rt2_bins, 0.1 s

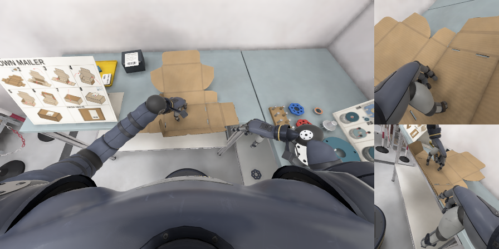R 305 -262 892, 1 27 -96, 66 72 21, 71, tips 15 -12 123, 15 104 124, 6 43 75, -10 40 66, -21 39 60. L 454 11 867, -6 -12 -99, -87 49 0, 36, tips 15 -12 124, 15 -81 126, 6 -44 74, -10 -40 66, -21 -39 59. Base. Head -2 64. Camera 107 -2 1449, 44 -2 -90, -4 -100 0

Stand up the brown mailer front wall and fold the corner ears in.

0 128 128 128 128 128 128 67 128 128 128 128 128 128 128 128 128 128 128 128 128 128 128 128 128 128 128 128 128 163 128 128 128 128 128 128 128 128 128 128 128 128 128 128 128 128 128 128 128 128
